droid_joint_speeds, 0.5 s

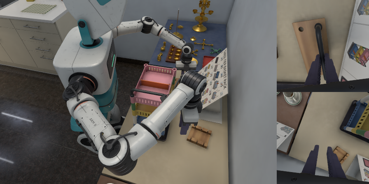R joints 104 56 -87 101 -79 102 -134, 450 -290 321, 0 0 -100, 0 100 0, 24. L joints 79 37 -101 65 101 -65 -68, 558 235 57, -1 -20 -98, 100 -6 0, 11. Torso joints 380. Base. Camera 316 -692 969, -6 68 -73, 100 3 -5

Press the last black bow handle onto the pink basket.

[0.00, 0.00, 0.00, 0.00, 0.00, 0.00, 0.00, 0.81, 0.34, 0.20, -0.03, 0.51, 0.00, -0.15, 0.60, 1.00, -0.002, 0.000, 0.000, 0.000]
